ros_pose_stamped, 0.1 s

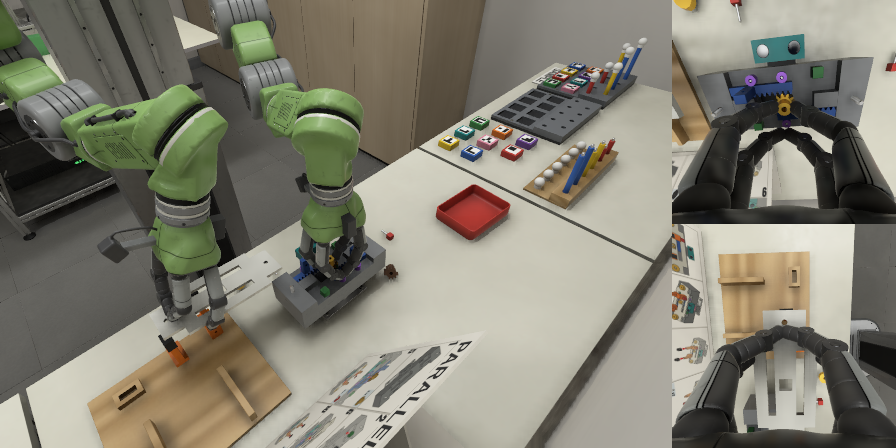R 477 -181 146, 0 -33 -94, -100 0 0, 0, tips 18 -6 144, 18 4 145, -18 46 147, -18 -44 146. L 534 45 96, 0 -3 -100, 12 99 -3, 10, tips 18 13 146, 18 -13 146, -18 -4 147, -18 7 147. Base. Camera 857 -203 582, -56 45 -69, 66 75 -6
right_pose: {position: {x: 0.4768, y: -0.1811, z: 0.1457}, orientation: {x: 0.697, y: -0.697, z: 0.117, w: 0.118}}
right_gripper: {position: 0.0000}
right_thumb: {thumb_x: 0.0184, thumb_y: -0.0058, thumb_z: 0.1445}
right_index: {index_x: 0.0184, index_y: 0.0039, index_z: 0.1445}
right_middle: {middle_x: -0.0184, middle_y: 0.0459, middle_z: 0.1468}
right_ring: {ring_x: -0.0184, ring_y: -0.0438, ring_z: 0.1465}
left_pose: {position: {x: 0.5340, y: 0.0454, z: 0.0959}, orientation: {x: 0.062, y: 0.998, z: -0.013, w: 0.001}}
left_gripper: {position: 0.0096}
left_thumb: {thumb_x: 0.0185, thumb_y: 0.0127, thumb_z: 0.1462}
left_index: {index_x: 0.0184, index_y: -0.0129, index_z: 0.1462}
left_middle: {middle_x: -0.0184, middle_y: -0.0041, middle_z: 0.1469}
left_ring: {ring_x: -0.0184, ring_y: 0.0069, ring_z: 0.1468}
base: {forward: 0.0000, left: 0.0000, turn_left: 0.000}

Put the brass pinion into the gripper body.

right_pose: {position: {x: 0.4769, y: -0.1812, z: 0.1457}, orientation: {x: 0.697, y: -0.697, z: 0.117, w: 0.118}}
right_thumb: {thumb_x: 0.0184, thumb_y: 0.0124, thumb_z: 0.1339}
right_index: {index_x: 0.0184, index_y: -0.0232, index_z: 0.1274}
right_middle: {middle_x: -0.0184, middle_y: 0.0095, middle_z: 0.1398}
right_ring: {ring_x: -0.0184, ring_y: -0.0082, ring_z: 0.1387}
left_pose: {position: {x: 0.5343, y: 0.0447, z: 0.0916}, orientation: {x: 0.061, y: 0.998, z: -0.013, w: 0.001}}
left_gripper: {position: 0.0000}
left_thumb: {thumb_x: 0.0185, thumb_y: 0.0039, thumb_z: 0.1423}
left_index: {index_x: 0.0184, index_y: 0.0008, index_z: 0.1403}
left_middle: {middle_x: -0.0184, middle_y: 0.0100, middle_z: 0.1400}
left_ring: {ring_x: -0.0184, ring_y: -0.0080, ring_z: 0.1406}
base: {forward: -0.0001, left: -0.0002, turn_left: 0.000}
